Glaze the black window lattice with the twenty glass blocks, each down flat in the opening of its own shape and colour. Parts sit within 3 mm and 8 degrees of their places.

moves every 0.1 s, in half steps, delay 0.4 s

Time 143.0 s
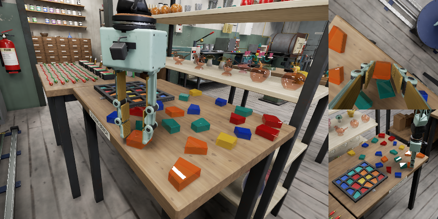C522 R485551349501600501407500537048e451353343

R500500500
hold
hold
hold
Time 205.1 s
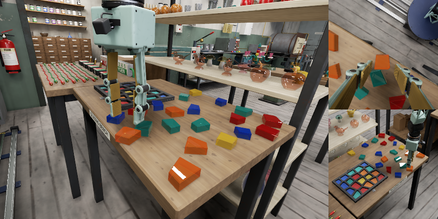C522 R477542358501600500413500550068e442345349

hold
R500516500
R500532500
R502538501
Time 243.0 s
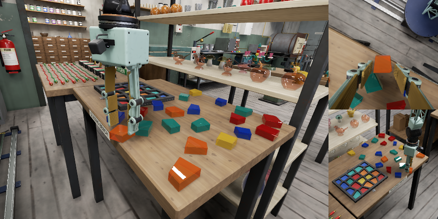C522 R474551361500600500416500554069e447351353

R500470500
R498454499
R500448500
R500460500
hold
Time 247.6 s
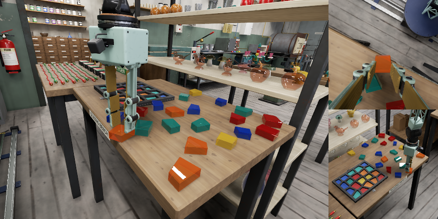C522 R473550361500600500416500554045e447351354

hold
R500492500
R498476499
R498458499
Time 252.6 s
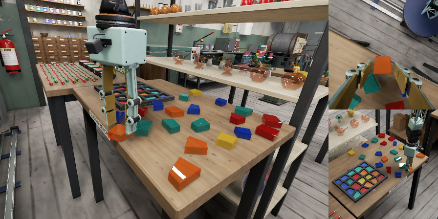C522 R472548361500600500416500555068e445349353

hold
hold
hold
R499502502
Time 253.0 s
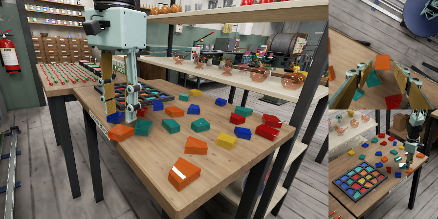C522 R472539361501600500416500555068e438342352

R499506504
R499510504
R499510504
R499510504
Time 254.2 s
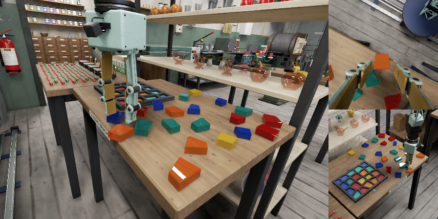C522 R472543362500600500416500555068e440345353

R500530500500500500495
R500520500
R502512501
hold
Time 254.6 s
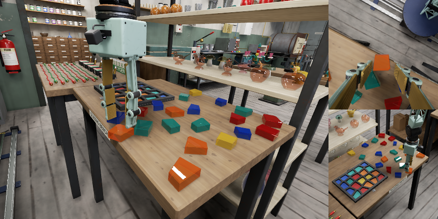C522 R472549362500600500416500555068e444349354

hold
hold
R498500499501500498485
hold
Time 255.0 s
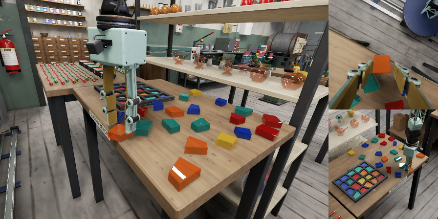C522 R472551362500600500416500555063e447351355

hold
hold
R500504500
hold
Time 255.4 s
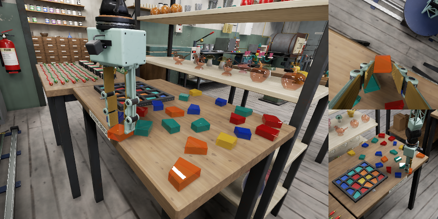C522 R472551362501600500416500555053e446351355

hold
R500500500
hold
hold
hold
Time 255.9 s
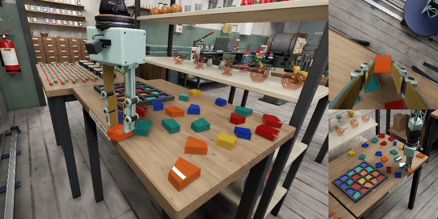C522 R472551362501600501416500555052e446351355

R500500500
hold
hold
hold
hold
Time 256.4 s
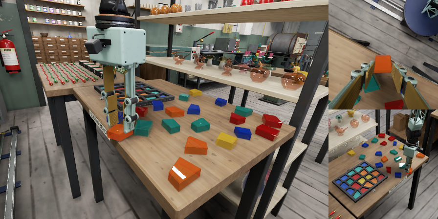C522 R472550362501600500416500555052e446351355

R500502500500500500519
hold
hold
hold
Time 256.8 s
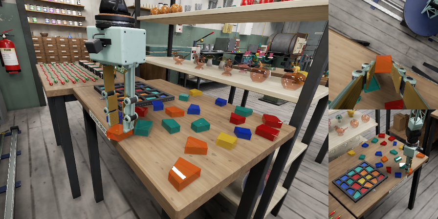C522 R472550362500600500416500555048e446351355

R500500500
R500486500
R500468500
R500452500
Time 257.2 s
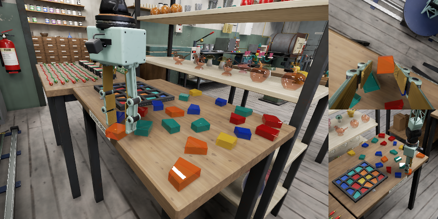C522 R472550362500600500416500555067e446351355

R500448500
R500464500
hold
hold
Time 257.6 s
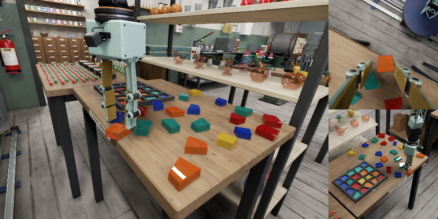C522 R472544362501600500416500555067e441346353

hold
R498502501
R495506503500498500500
R488508505500494500500
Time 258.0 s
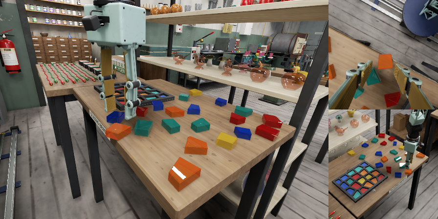C522 R472540362500600500416500555067e438343352

R486510507500492500500
R488510505500494500500
R491510502
hold
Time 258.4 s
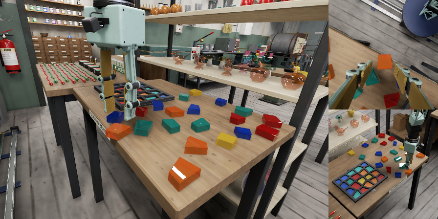C522 R470541362500600500415500552067e438343353

hold
hold
R500516500
R502532501
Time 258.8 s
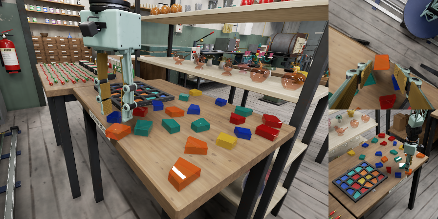C522 R469543363501600500414500551067e439344354

R502538501
R500530500500500500496
R498520499
R500512500
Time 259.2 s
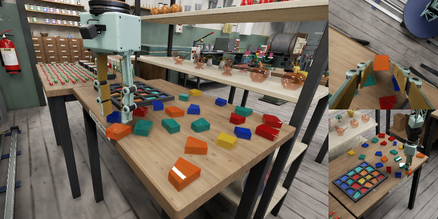C522 R469547363500600500414500551067e442347355

hold
hold
hold
R500500500500500500485
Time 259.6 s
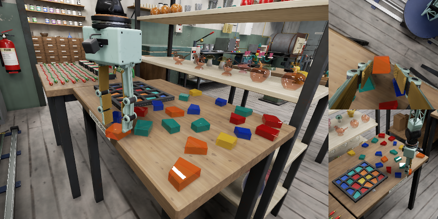C522 R469551363500600500414500551063e446351356

hold
hold
hold
hold
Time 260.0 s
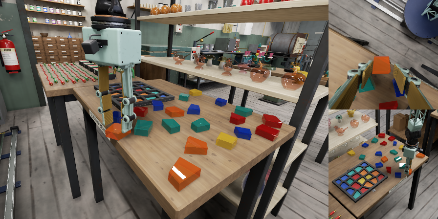C522 R469551363500600500414500551054e446351356

hold
R500500500
hold
hold
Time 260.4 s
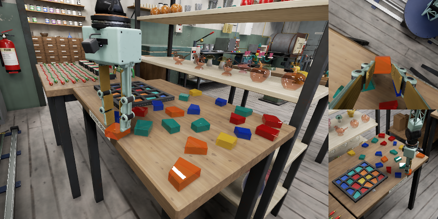C522 R469550363500600500414500551050e445350356

hold
R500500500
hold
hold
hold
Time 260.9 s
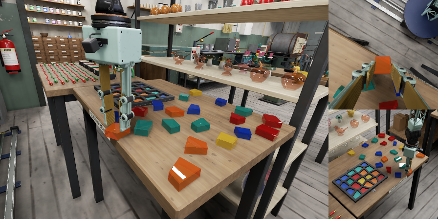C522 R469550363500600500414500551048e445350356

R500500500500500500520
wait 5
R500496500
R500482500
R500466500
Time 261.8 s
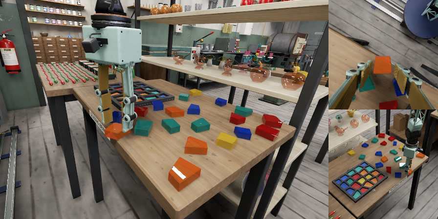C522 R469550363500600500414500551068e445350356

R498452499
R500452500
R500470500
hold
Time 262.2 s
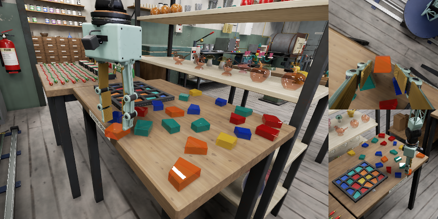C522 R469545363500600500414500551068e442347355

R500502500
hold
hold
R500504500
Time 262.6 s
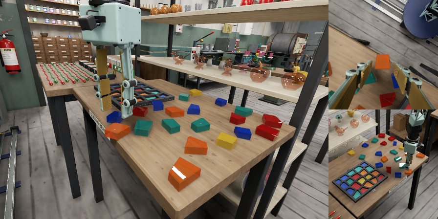C522 R469540363500600500414500551068e437342354

R498506501
R498508501
R497510503
R498510501
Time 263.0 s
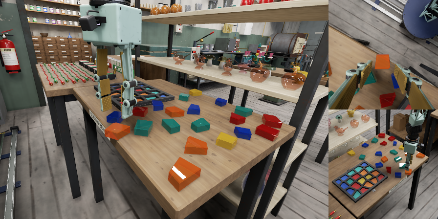C522 R469540363500600500414500551068e437342354

R498510501
hold
hold
hold
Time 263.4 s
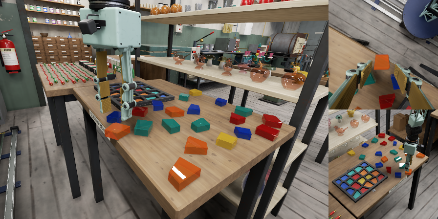C522 R468542363500600500414500551068e438344355

R502516499500502500500
R502532499
R502538501
R500528500500500500495
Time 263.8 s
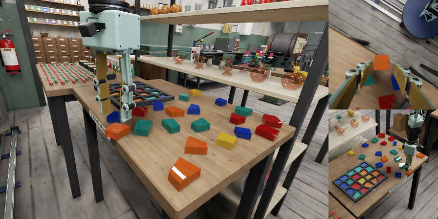C522 R468543363500600500414500551068e439344355

R500520500
R500512500
hold
hold
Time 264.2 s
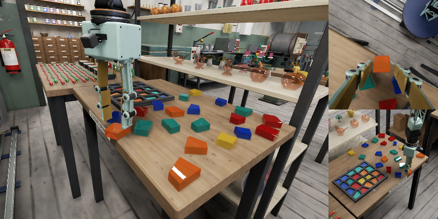C522 R468550363500600500414500552064e444350356

hold
R500500500501500498485
hold
R500500500500500500500
hold
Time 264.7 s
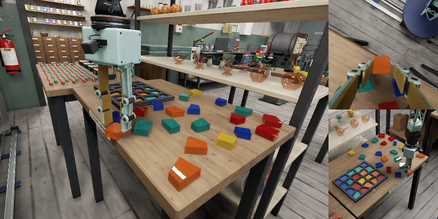C522 R468551363500600500414500552063e446351357

R500502500
hold
hold
hold
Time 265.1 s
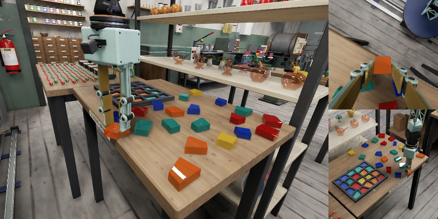C522 R468550363500600500414500552050e445350356

R500500500
hold
hold
hold
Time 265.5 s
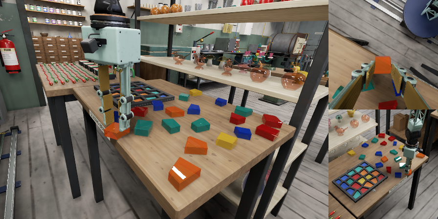C522 R468550363500600500414500552049e445350356

R500500500
hold
hold
hold
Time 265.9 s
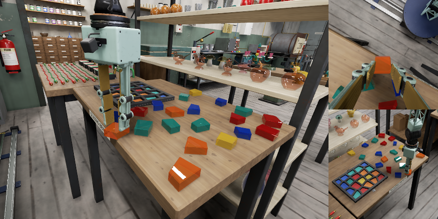C522 R468550363500600500414500552048e445350356

R500500500500500500520
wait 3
R500496500
R500482500
R500466500
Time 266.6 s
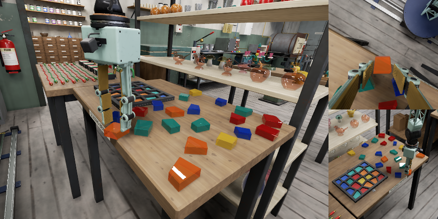C522 R468550363500600500414500552068e445350356

R500452500
R500452500
R500470500
R500490500
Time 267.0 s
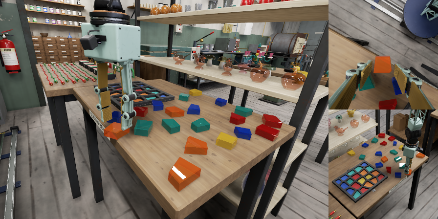C522 R468545363500600500414500552068e442347356

hold
hold
R499504502
R499506502
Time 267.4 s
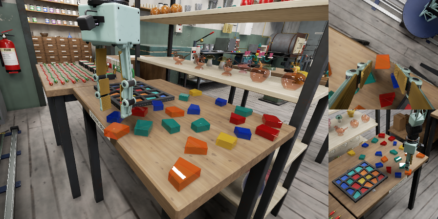C522 R468540363500600500414500552068e436342354

R499508504
R498510506
R499512504500502500500
R499510502
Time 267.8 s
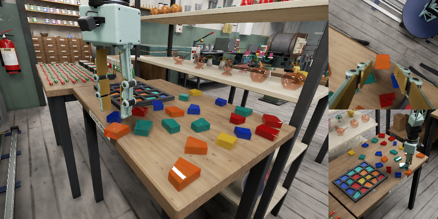C522 R468540364500600500414500552068e437342354

hold
hold
hold
R500516500
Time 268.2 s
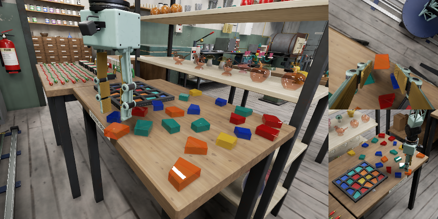C522 R468542364500600500415500552068e439344356

R500532500
R500538500
R500530500500500500495
R500520500
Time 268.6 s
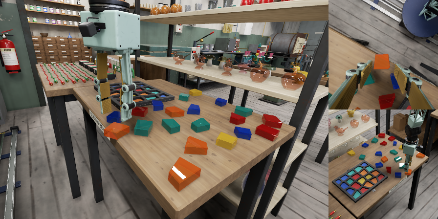C522 R468545364500600500415500552068e440345356

R500512500
hold
hold
hold
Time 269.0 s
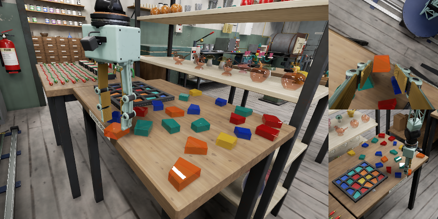C522 R468551364500600500415500553063e445350357

R500500500500500500485
hold
hold
hold
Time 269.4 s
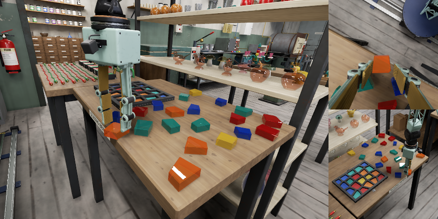C522 R468551364500600500415500552060e445351358

R500504500500500500500
hold
hold
R500500500
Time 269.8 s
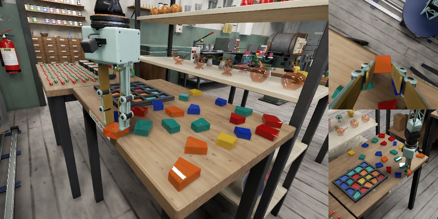C522 R468550364500600500415500552050e445350357

hold
hold
hold
R500500500
hold
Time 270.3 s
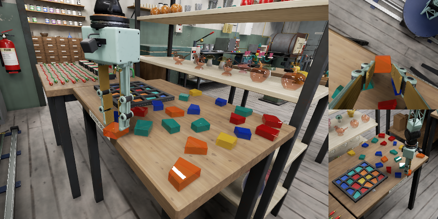C522 R468550364500600500415500552048e445350357

hold
hold
R500500500500500500520
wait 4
R500490500
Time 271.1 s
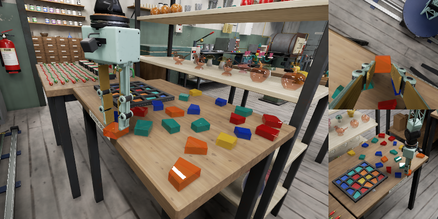C522 R468550364500600500415500552056e445350357

R500474500
R500458500
R500448500
R502458501
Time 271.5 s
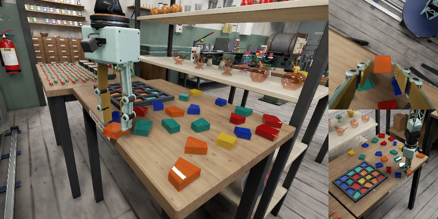C522 R468549364500600500415500552068e444350357

hold
hold
hold
hold
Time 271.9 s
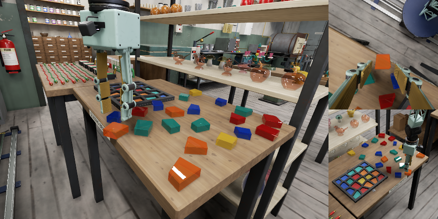C522 R468540364501600500415500552068e437342355

R498502499
R498504501
R497508503
R497512503
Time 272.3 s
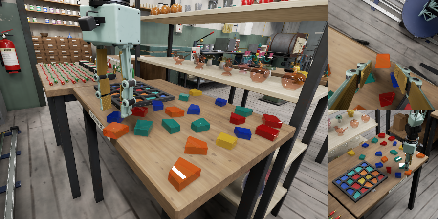C522 R468540364500600500415500552068e436342355

R498510501
R500508500
R500504500
hold
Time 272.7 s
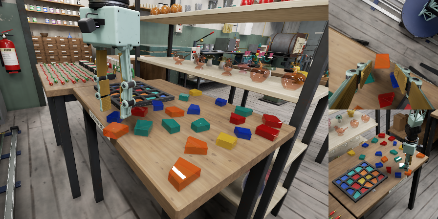C522 R467542365500600500415500552068e438343356

hold
R500518500500502500500
R500534500
R500538500
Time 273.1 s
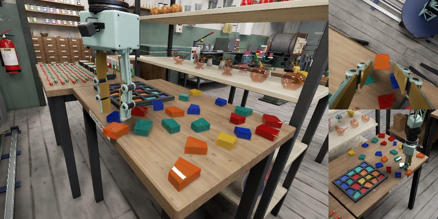C522 R467543365500600500415500552068e438344356

R500528500500500500495
R500518500
R500512500
hold
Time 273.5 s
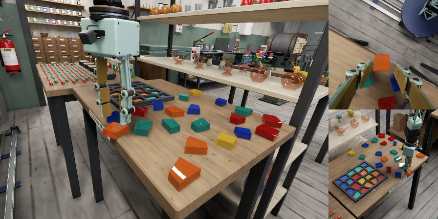C522 R467548365500600500415500553068e443348357

hold
hold
R500500500500500500485
hold
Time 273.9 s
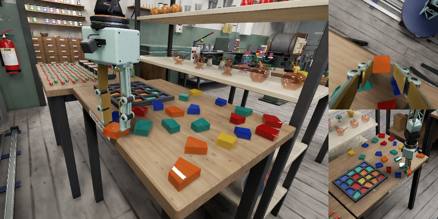C522 R467551365500600500415500553063e445351358

hold
hold
hold
hold
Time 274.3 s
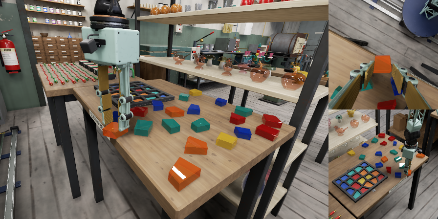C522 R467550365500600500415500553050e445350358

R500500500
hold
hold
hold
R500500500
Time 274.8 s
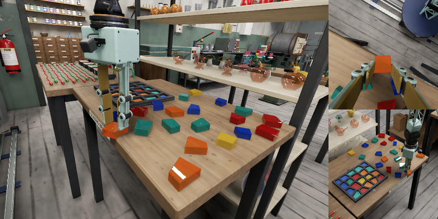C522 R467550365500600500415500553050e445350358

hold
hold
hold
hold
R500500500500500500520
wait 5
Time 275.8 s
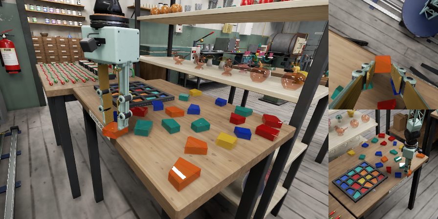C522 R467550365500600500415500553052e445350358

R500492500
R500476500
R500458500
R500448500
